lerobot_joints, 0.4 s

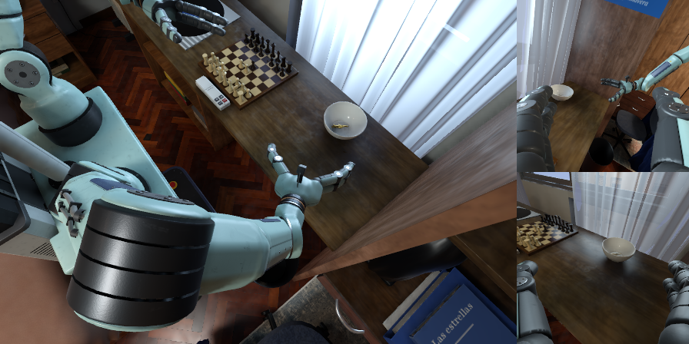R joints 59 22 12 129 73 57 -94, 539 -394 961, 79 47 -39, 52 -85 5, 152, tips 0 -110 165, 15 108 166, -15 108 166. L joints 1 20 -9 135 65 81 -67, 489 31 1123, 27 -96 -7, -87 -28 42, 152, tips 0 92 177, 15 -91 178, -15 -91 178. Torso joints 498. Camera 221 -578 1628, 24 33 -91, 79 -61 -1
{"right_j1.pos": 59.0, "right_j2.pos": 22.1, "right_j3.pos": 11.9, "right_j4.pos": 129.2, "right_j5.pos": 73.5, "right_j6.pos": 57.0, "right_j7.pos": -93.5, "right_grip.pos": 100, "right_thumb_x.pos": 0.0, "right_thumb_y.pos": -109.8, "right_thumb_z.pos": 164.9, "right_index_x.pos": 15.2, "right_index_y.pos": 108.4, "right_index_z.pos": 166.4, "right_middle_x.pos": -15.2, "right_middle_y.pos": 108.4, "right_middle_z.pos": 166.4, "left_j1.pos": 0.6, "left_j2.pos": 20.2, "left_j3.pos": -9.5, "left_j4.pos": 135.2, "left_j5.pos": 64.8, "left_j6.pos": 81.3, "left_j7.pos": -67.4, "left_grip.pos": 100, "left_thumb_x.pos": 0.0, "left_thumb_y.pos": 92.1, "left_thumb_z.pos": 176.5, "left_index_x.pos": 15.2, "left_index_y.pos": -90.6, "left_index_z.pos": 178.0, "left_middle_x.pos": -15.2, "left_middle_y.pos": -90.6, "left_middle_z.pos": 178.0, "t1.pos": 498.1}

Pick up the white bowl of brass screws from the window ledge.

{"right_j1.pos": 45.1, "right_j2.pos": 28.3, "right_j3.pos": 12.2, "right_j4.pos": 120.2, "right_j5.pos": 89.8, "right_j6.pos": 39.6, "right_j7.pos": -83.7, "right_grip.pos": 100, "right_thumb_x.pos": 0.0, "right_thumb_y.pos": -110.3, "right_thumb_z.pos": 164.7, "right_index_x.pos": 15.2, "right_index_y.pos": 108.3, "right_index_z.pos": 166.3, "right_middle_x.pos": -15.2, "right_middle_y.pos": 108.3, "right_middle_z.pos": 166.3, "left_j1.pos": 0.6, "left_j2.pos": 20.3, "left_j3.pos": -9.5, "left_j4.pos": 135.1, "left_j5.pos": 64.7, "left_j6.pos": 81.4, "left_j7.pos": -67.4, "left_grip.pos": 100, "left_thumb_x.pos": 0.0, "left_thumb_y.pos": 92.1, "left_thumb_z.pos": 176.5, "left_index_x.pos": 15.2, "left_index_y.pos": -90.6, "left_index_z.pos": 178.0, "left_middle_x.pos": -15.2, "left_middle_y.pos": -90.6, "left_middle_z.pos": 178.0, "t1.pos": 498.1}
